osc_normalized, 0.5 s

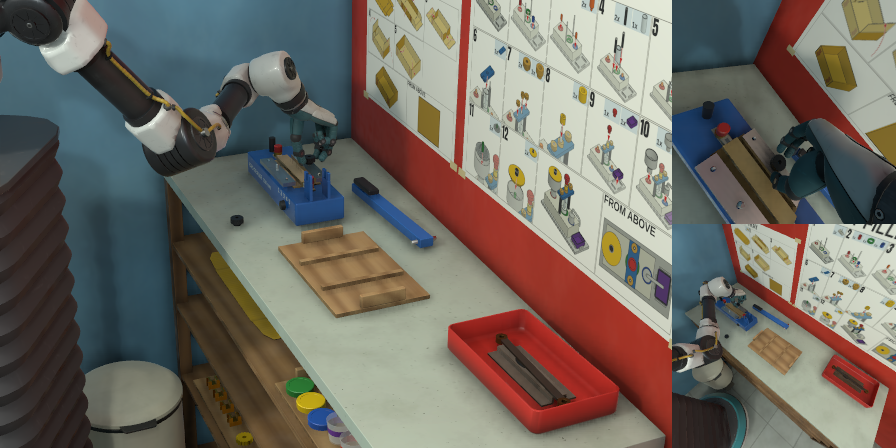R 527 -504 81, -1 1 -100, 75 -66 -2, 29, tips 15 26 124, 23 69 125, 6 70 125, -10 41 65, -21 39 59. Base. Camera -1464 -777 859, 90 10 -42, 11 -99 0

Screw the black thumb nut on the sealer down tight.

[0.015, -0.055, 0.000, -0.017, -0.020, 0.000, 0.55, -0.005, -0.056, 0.019, 0.002, 0.014, 0.007, 0.000, 0.012, 0.009, 0.000, 0.000, 0.006, -0.003, 0.001, 0.006, 0.000, 0.000, 0.000]
